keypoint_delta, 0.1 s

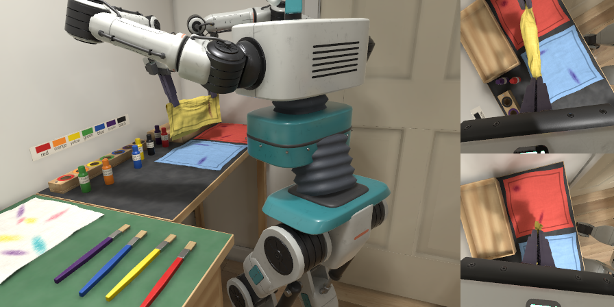R -80 210 1251, 14 97 20, 72 4 -70, 3. L -207 210 1120, 17 96 24, 72 5 -70, 2. Base. Camera 397, -2 34 94, 100 5 0

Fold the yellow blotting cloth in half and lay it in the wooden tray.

R497496530496500502491500510 L504496522491500512496500504 B500500500
